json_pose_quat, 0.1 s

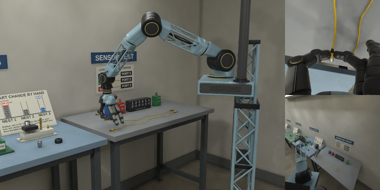R 764 164 903, 0 1 -100, -95 30 0, 5, tips 0 -16 156, 30 99 174, 0 12 158, -30 104 173. Base. Camera 3 1891 1397, 28 -94 -17, -96 -29 0
{"arm": {"position": [0.764, 0.164, 0.903], "rotation": [0.003, -0.590, 0.807, 0.003], "gripper": 0.005, "thumb": [0.000, -0.016, 0.156], "index": [0.030, 0.099, 0.174], "middle": [0.000, 0.012, 0.158], "ring": [-0.030, 0.104, 0.173]}, "base": [0.000, 0.000, 0.000]}

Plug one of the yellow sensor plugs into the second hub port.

{"arm": {"position": [0.763, 0.163, 0.905], "gripper": 0.000, "thumb": [0.000, 0.000, 0.146], "index": [0.030, 0.095, 0.176], "middle": [0.000, -0.014, 0.141], "ring": [-0.030, 0.108, 0.170]}}
